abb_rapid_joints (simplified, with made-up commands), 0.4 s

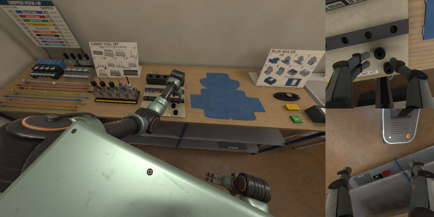R joints -36 10 135 8 -98 -83, 226 -259 47, 1 0 -100, 1 100 0, 126, tips 0 -75 146, 12 74 147, -12 74 147. L joints 37 -9 60 -7 -97 100, 603 155 80, 0 0 -100, 8 -100 0, 44, tips 0 31 145, 12 -30 147, -12 -30 146. Torso joints 869. Base. Head 24 57. Camera 117 28 737, 50 23 -84, 41 -91 0
T_ROB_R: MoveAbsJ [-36.2,10.1,134.9,8.2,-97.7,-82.5], v10, fine, tool0;
T_ROB_R: g_MoveTo 126.1;
T_ROB_R: Set_thumb [0.0,-74.9,145.6];
T_ROB_R: Set_index [11.5,73.8,146.7];
T_ROB_R: Set_middle [-11.5,73.8,146.7];
T_ROB_L: MoveAbsJ [37.4,-9.3,59.7,-7.2,-97.2,99.6], v10, fine, tool0;
T_ROB_L: g_MoveTo 44.3;
T_ROB_L: Set_thumb [0.0,31.4,145.4];
T_ROB_L: Set_index [11.5,-30.0,146.9];
T_ROB_L: Set_middle [-11.5,-30.0,146.4];
Set_torso [868.8];
Set_base [0.0,0.0,0.0];
Set_head [24.3,56.7];

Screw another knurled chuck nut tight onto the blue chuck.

T_ROB_R: Set_index [11.5,73.6,146.8];
T_ROB_R: Set_middle [-11.5,73.6,146.8];
T_ROB_L: MoveAbsJ [37.1,-9.1,56.5,-6.9,-93.8,99.8], v50, fine, tool0;
T_ROB_L: g_MoveTo 44.7;
T_ROB_L: Set_thumb [0.0,31.6,145.3];
T_ROB_L: Set_index [11.5,-29.9,147.0];
T_ROB_L: Set_middle [-11.5,-30.3,146.5];
Set_head [24.2,56.7];
